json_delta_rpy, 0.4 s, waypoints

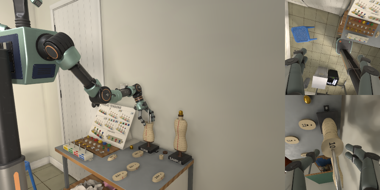R 588 -406 203, 1 -42 -91, 97 -20 11, 66, tips 0 -42 145, 12 41 147, -12 41 147. L 315 327 547, 0 0 -100, 0 -100 0, 126, tips 0 75 145, 12 -74 147, -12 -74 147. Base. Camera -498 -995 591, 85 50 -16, 50 -87 -2

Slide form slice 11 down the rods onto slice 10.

{"right": {"position": {"x": -2.5, "y": -1.9, "z": 108.4}, "rotation": {"roll": -0.1, "pitch": -0.2, "yaw": 24.5}, "grip": 0.56, "thumb": {"thumb_x": 0.0, "thumb_y": -3.0, "thumb_z": 0.0}, "index": {"index_x": 0.0, "index_y": 1.5, "index_z": 0.0}, "middle": {"middle_x": 0.0, "middle_y": 1.6, "middle_z": -0.4}}, "left": {"position": {"x": -0.4, "y": 0.0, "z": 0.1}}, "base": {"forward": -0.1, "left": -0.1, "turn_left": 0.0}}
